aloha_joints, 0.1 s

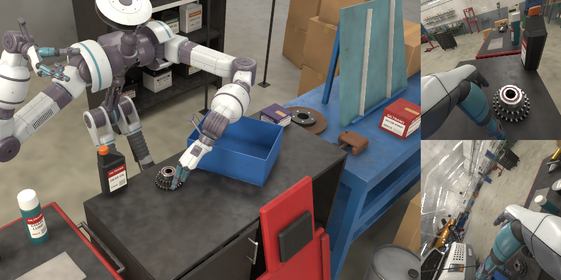R joints 41 64 61 138 -93 92 -56, 410 -428 505, 70 71 -4, 68 -69 -25, 85, tips 21 -14 152, 22 129 153, 9 54 93. L joints 113 19 -89 84 108 -55 -2, 714 -187 62, -28 -12 -95, -39 92 1, 83, tips 22 14 152, 22 -124 154, 8 -55 93. Torso joints 471. Camera 1730 -1017 1217, -58 56 -60, 68 74 3
[1.965, 0.336, -1.551, 1.460, 1.882, -0.952, -0.043, 0.70, 0.022, 0.014, 0.152, 0.022, -0.124, 0.154, 0.008, -0.055, 0.093, 0.710, 1.125, 1.060, 2.410, -1.617, 1.605, -0.976, 0.72, 0.021, -0.014, 0.152, 0.022, 0.129, 0.153, 0.009, 0.054, 0.093, 0.471]

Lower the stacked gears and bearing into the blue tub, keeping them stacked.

[1.965, 0.336, -1.551, 1.459, 1.882, -0.952, -0.043, 0.70, 0.022, 0.014, 0.152, 0.023, -0.130, 0.153, 0.008, -0.055, 0.094, 0.709, 1.126, 1.055, 2.412, -1.620, 1.601, -0.974, 0.72, 0.021, -0.014, 0.152, 0.022, 0.129, 0.153, 0.009, 0.054, 0.093, 0.471]
